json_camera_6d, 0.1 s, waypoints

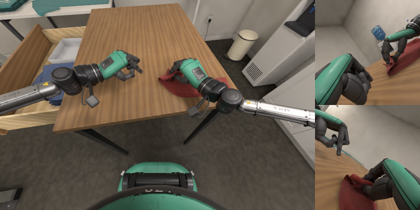R 63 -126 441, -42 -18 89, -38 -85 -36, 0, tips 15 38 124, 22 54 126, 5 53 128, -13 47 122, -28 49 109. L -68 -128 419, 58 1 81, -57 72 40, 0, tips 21 -44 81, 17 -48 125, 6 -44 74, -10 -40 66, -22 -39 60. Base. Head 0 46. Camera 1186, 0 -51 -86
{"right": {"position": [0.063, -0.126, 0.441], "rotation": [-0.823, 0.486, -0.292, -0.378, -0.854, -0.357], "gripper": 0.000, "thumb": [0.015, 0.038, 0.124], "index": [0.022, 0.054, 0.126], "middle": [0.005, 0.053, 0.128], "ring": [-0.013, 0.047, 0.122], "little": [-0.028, 0.049, 0.109]}, "left": {"position": [-0.068, -0.128, 0.419], "rotation": [0.581, 0.694, -0.424, -0.567, 0.720, 0.401], "gripper": 0.000, "thumb": [0.021, -0.044, 0.081], "index": [0.017, -0.048, 0.125], "middle": [0.006, -0.044, 0.074], "ring": [-0.010, -0.040, 0.066], "little": [-0.022, -0.039, 0.060]}, "base": [0.000, 0.000, 0.000], "head": [0.001, 0.801]}

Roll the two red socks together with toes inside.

{"right": {"position": [0.064, -0.123, 0.444], "rotation": [-0.824, 0.488, -0.290, -0.378, -0.852, -0.362], "gripper": 0.000, "thumb": [0.021, 0.081, 0.099], "index": [0.019, 0.028, 0.114], "middle": [0.005, 0.036, 0.118], "ring": [-0.013, 0.047, 0.122], "little": [-0.028, 0.050, 0.109]}, "left": {"position": [-0.068, -0.128, 0.419], "rotation": [0.590, 0.687, -0.424, -0.562, 0.726, 0.395], "gripper": 0.000, "thumb": [0.021, -0.044, 0.081], "index": [0.018, -0.048, 0.125], "middle": [0.006, -0.043, 0.075], "ring": [-0.010, -0.040, 0.067], "little": [-0.022, -0.038, 0.060]}, "base": [0.000, 0.000, 0.000], "head": [0.001, 0.783]}
